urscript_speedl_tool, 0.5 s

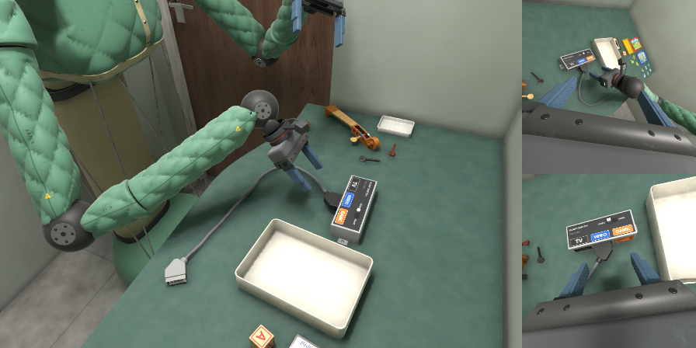R 84 615 649, 57 78 -28, -44 0 -90, 75. L 112 344 843, -8 63 -77, -86 -44 -27, 110. Camera 725, -5 68 73, 100 7 0

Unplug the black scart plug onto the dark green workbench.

speedl(in_tool([-0.015, -0.018, 0.081, 0.01, -0.02, -0.01]), a=5) # right
rq_move(88) # right
speedl(in_tool([0.000, 0.000, -0.001, 0.00, 0.00, 0.00]), a=5) # left
rq_move(0) # left
